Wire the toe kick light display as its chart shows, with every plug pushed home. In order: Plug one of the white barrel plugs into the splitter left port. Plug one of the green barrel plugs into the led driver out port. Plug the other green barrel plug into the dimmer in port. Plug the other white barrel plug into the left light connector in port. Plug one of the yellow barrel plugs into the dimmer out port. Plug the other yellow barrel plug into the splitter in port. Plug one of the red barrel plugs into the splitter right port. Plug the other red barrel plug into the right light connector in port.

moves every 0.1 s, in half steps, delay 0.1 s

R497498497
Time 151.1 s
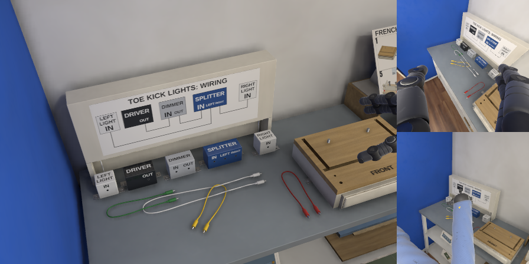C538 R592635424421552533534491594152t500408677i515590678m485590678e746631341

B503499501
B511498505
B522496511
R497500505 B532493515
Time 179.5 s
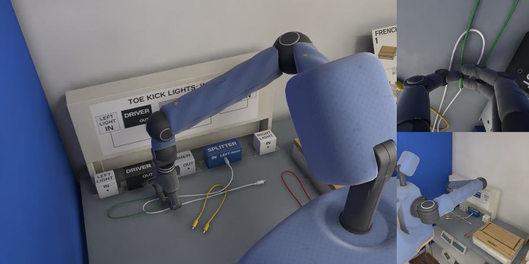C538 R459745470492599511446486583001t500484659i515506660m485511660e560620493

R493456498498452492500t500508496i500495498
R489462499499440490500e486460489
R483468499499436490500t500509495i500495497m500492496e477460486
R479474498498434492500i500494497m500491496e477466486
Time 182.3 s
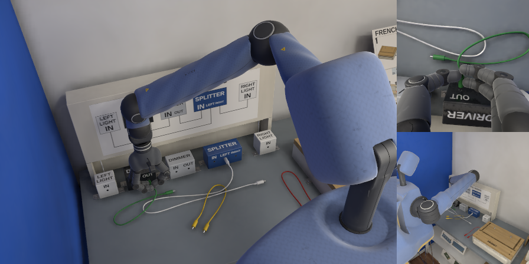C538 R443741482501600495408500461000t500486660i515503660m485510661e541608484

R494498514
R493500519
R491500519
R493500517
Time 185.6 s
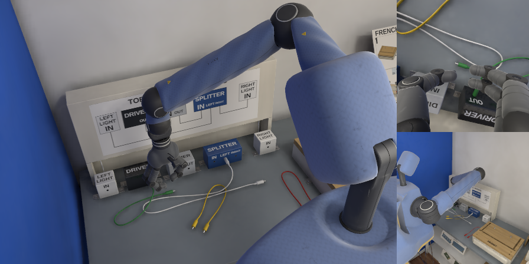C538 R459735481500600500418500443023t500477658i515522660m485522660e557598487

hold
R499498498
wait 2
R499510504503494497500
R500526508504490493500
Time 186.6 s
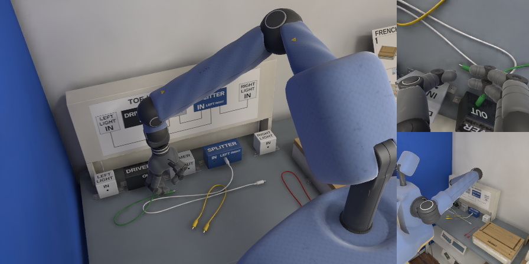C538 R460744484507600505424509435023t500477658i515522660m485522660e547602484

R501516498
R501508498
R502502491
R504500484
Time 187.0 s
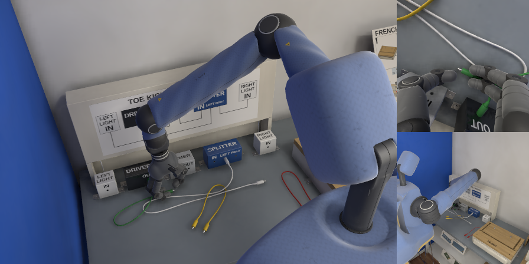C538 R460747484508600506424510435023t500477658i515522660m485522660e546604484

R507500475
R509498468i500501501
R509498468
R508498471i500502501
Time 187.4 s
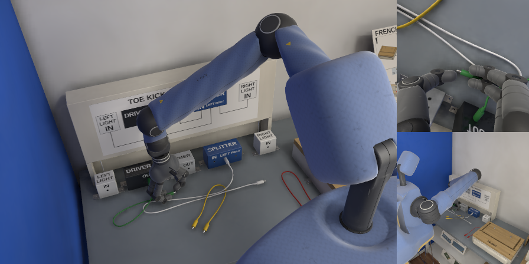C538 R462748478508600506424510435022t500477658i515521659m485522660e547603485

R504492480e499494498
R501484489i500502501
R499476496
R499472496499500502500i500499500
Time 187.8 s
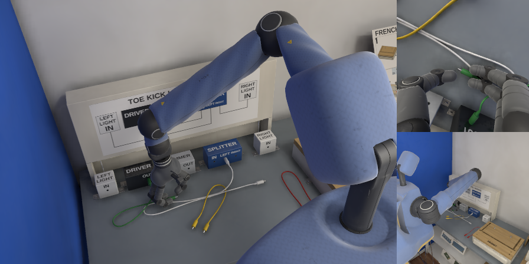C538 R463746475508599506424510435023t500477658i515523660m485522660e547601484

R499460496494500508500i500499500
R497450497491500511500
R495458497490500509500
R495476497
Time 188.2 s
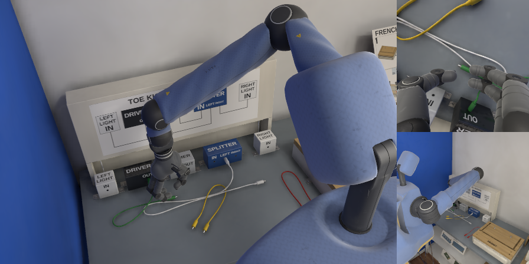C538 R462737475502600502424502435023t500477658i515522660m485522660e556597487

R495490497499500502500e504496501
R496494495
R499494496
hold
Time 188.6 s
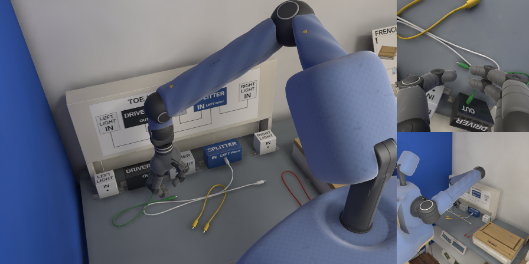C538 R461735474500600500424500435023t500477658i515522660m485522660e557596487

hold
hold
R499500498498490501500
R497500497498478501500
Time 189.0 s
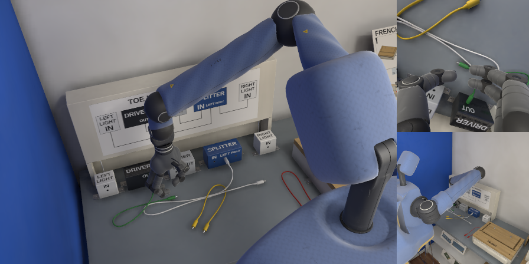C538 R462735475500600500424500435023t500477658i515522660m485522660e557596487

R495500497500462500500
R495500497500450500500
R495500497498442501500e484484488
R495500497498436501500
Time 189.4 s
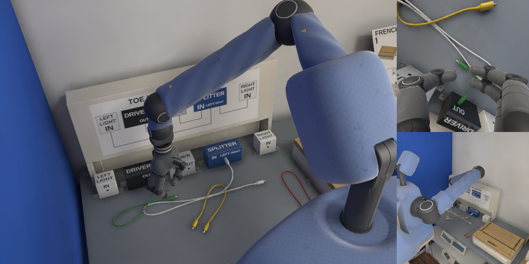C538 R461735474500600499449499414023t500477658i515522660m485522660e554593485

R495500497498436501500
R495500497499436502500e484484488
R498500499499436502500
R497500497499434502500
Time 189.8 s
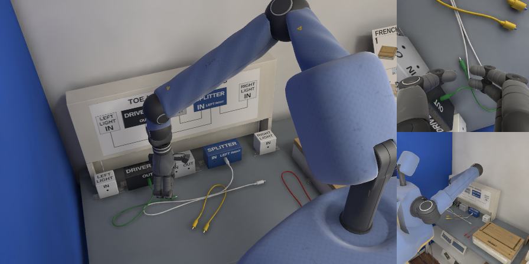C538 R460736474501600498491498400023t500477658i515522660m485522660e552590482

R495502497497436503500e497512503
R496500499497436503500
R498502501499436502500e491502497
R497500497499436502500e497514505
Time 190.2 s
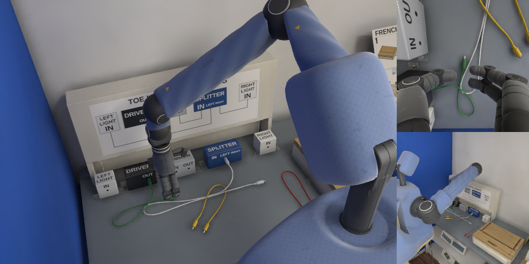C538 R459737474501600496540496409023t500477658i515522660m485522660e550588481

R497500497499436502500
R499502498497434503500e493502498
R497502497497434503500e502516506
R497502497497436505500
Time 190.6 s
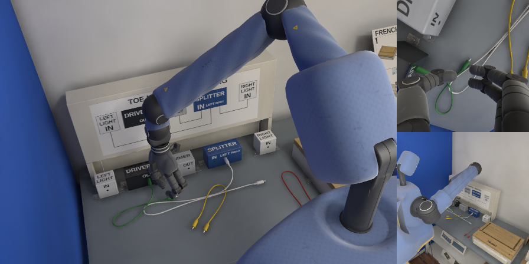C538 R459737474501600494580496440023t500477658i515522660m485522660e549588481

R498500499499436504500e493500498
R498498499499436504500e499512504
R497502497497436505500
R499502498497436505500e491502497
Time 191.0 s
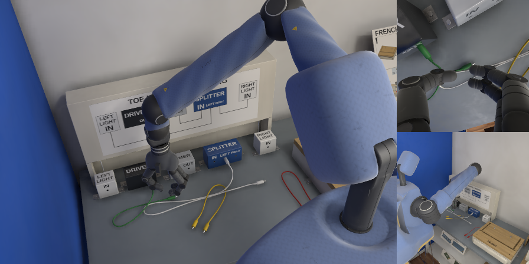C538 R458738474501600493599498486023t500477658i515522660m485522660e549590482

R498500499497436505500e499512504
R497502497497436505500
R498502499497436505500e499514504
R497500497497436505500e502518508
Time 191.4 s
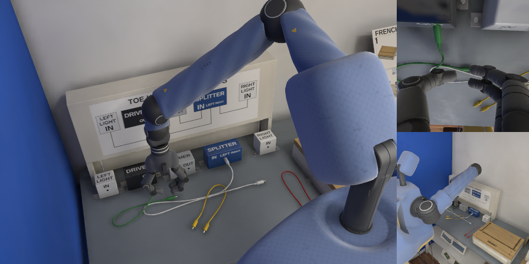C538 R458739474502600492591502541023t500477658i515522660m485522660e549591482

R499502496497436505500
R498502499498434507500e494506500
R497500497498436507500e502514506
R499502498496436507500
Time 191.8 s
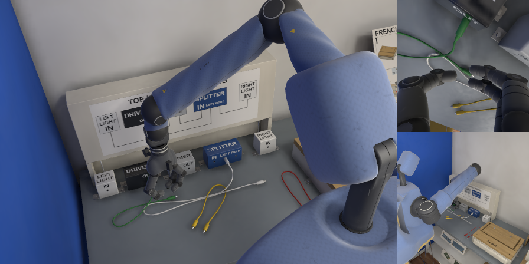C538 R458740474502600490560507580023t500477658i515522660m485522660e548592482

R499502498496436507500
R498502499498436507500
R497502497498436507500
R499506496496438507500
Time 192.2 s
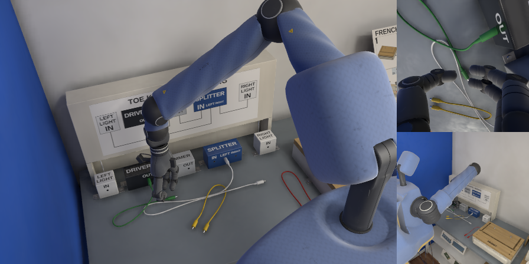C538 R458741474502599489520510597023t500477658i515522660m485522660e546589480

R500514500497452505500
R500520500499468504500
R499522498499484502500
R499520498
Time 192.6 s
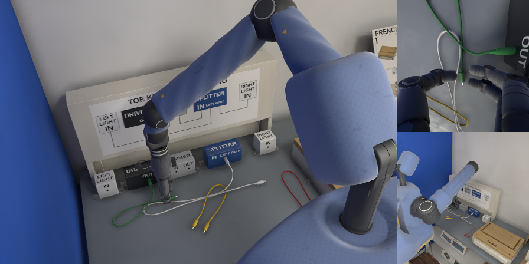C538 R457744474503599488482513598023t500477658i515522660m485522660e542588478

R499514496
hold
R499500496
R499498498
